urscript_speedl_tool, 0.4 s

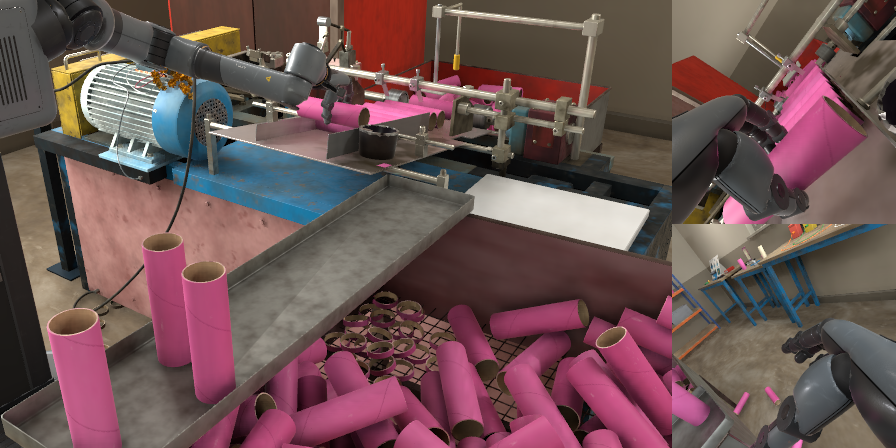R -595 475 698, 88 45 -12, -18 8 -98, 96, tips 17 -13 122, 29 106 123, 6 107 125, -18 107 121. L -3 525 1638, -4 92 38, -54 30 -79, 46, tips 17 -12 124, 26 -73 125, 6 -75 125, -15 -74 121. Base. Camera 847, 0 45 89, 100 1 0

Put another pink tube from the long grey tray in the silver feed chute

speedl(in_tool([0.000, 0.000, 0.000, 0.00, 0.00, 0.00]), a=5) # right
rq_move(0) # right
set_thumb([0.000, 0.000, 0.000]) # right
set_index([0.000, 0.000, 0.000]) # right
set_middle([0.000, 0.000, 0.000]) # right
set_ring([0.000, 0.000, 0.000]) # right
speedl(in_tool([0.021, 0.026, 0.082, 0.00, 0.00, 0.00]), a=5) # left
rq_move(172) # left
set_thumb([-0.003, 0.032, 0.005]) # left
set_index([0.002, -0.020, 0.005]) # left
set_middle([0.000, -0.010, 0.003]) # left
set_ring([0.000, -0.004, 0.002]) # left
set_base([0.000, 0.000, 0.000])
